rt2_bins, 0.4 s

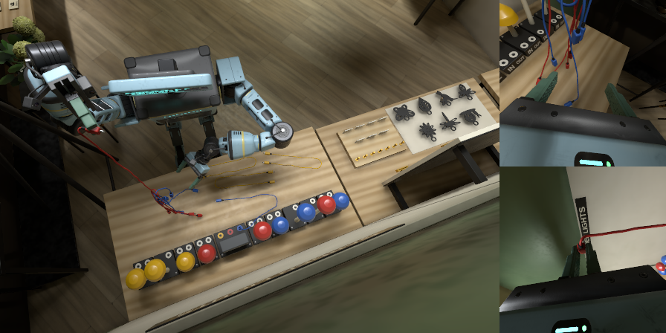R 498 -146 1678, 92 38 -4, -1 -6 -100, 13. L 410 -53 989, 35 -71 -61, -90 -44 -1, 90. Base. Camera 848 85 2208, -33 13 -94, 24 97 5

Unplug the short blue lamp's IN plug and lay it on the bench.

0 128 128 128 128 128 128 255 142 119 122 121 125 128 5 128 128 128
